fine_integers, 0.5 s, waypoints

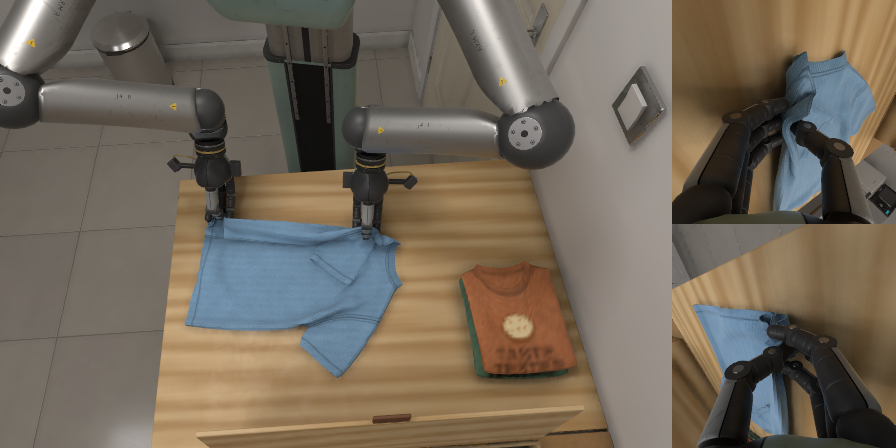R 347 -127 34, 50 4 -86, -86 -8 -50, 0, tips 0 3 140, 23 -9 141, 0 16 150, -23 -7 141. L 332 196 34, 49 4 -87, 87 7 49, 3, tips 0 13 145, 23 -3 146, 0 -8 148, -23 -4 146. Base. Camera 791 221 925, -46 -9 -88, -16 99 -2
34704,-12659,3430,-20073,18220,-4976,0,0,272,13981,2303,-858,14067,0,1630,15022,-2303,-697,14135,33223,19649,3353,18661,20165,5338,347,0,1280,14536,2303,-309,14587,0,-836,14778,-2303,-358,14613,0,0,0

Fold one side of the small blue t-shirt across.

34704,-12659,3630,-20141,18434,-4828,3382,0,-2816,14564,2303,2566,14687,0,2757,14655,-2303,2554,14696,33223,19649,3353,18666,20166,5331,3536,0,2935,14483,2303,-2396,14605,0,-2726,14601,-2303,-2461,14638,-25,28,0
